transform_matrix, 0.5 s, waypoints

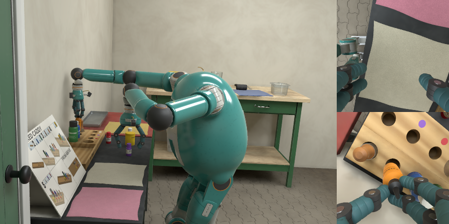R 583 -445 948, -1 2 -100, -43 90 2, 3, tips 0 -11 144, 12 16 147, -12 1 144. L 355 157 960, 1 0 -100, 100 -1 1, 69, tips 0 44 145, 12 -42 146, -12 -42 146. Base. Camera 548 1706 1461, -22 -95 -22, -98 21 5
right matrix: -0.903 -0.429 -0.009 0.583 -0.429 0.903 0.017 -0.445 0.000 0.019 -1.000 0.948; gripper: 0.003; thumb: 0.000 -0.011 0.144; index: 0.012 0.016 0.147; middle: -0.012 0.001 0.144
left matrix: 0.006 1.000 0.006 0.355 1.000 -0.006 -0.003 0.157 -0.003 0.006 -1.000 0.960; gripper: 0.069; thumb: 0.000 0.044 0.145; index: 0.012 -0.042 0.146; middle: -0.012 -0.042 0.146
base: 0.000 0.000 0.000

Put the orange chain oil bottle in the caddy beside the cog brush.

right matrix: -0.902 -0.427 -0.057 0.585 -0.430 0.901 0.061 -0.447 0.025 0.079 -0.997 0.937; gripper: 0.000; thumb: 0.000 0.001 0.138; index: 0.012 -0.003 0.139; middle: -0.012 0.000 0.144
left matrix: 0.005 1.000 0.006 0.355 1.000 -0.005 -0.003 0.157 -0.003 0.006 -1.000 0.960; gripper: 0.070; thumb: 0.000 0.044 0.146; index: 0.012 -0.043 0.146; middle: -0.012 -0.043 0.146
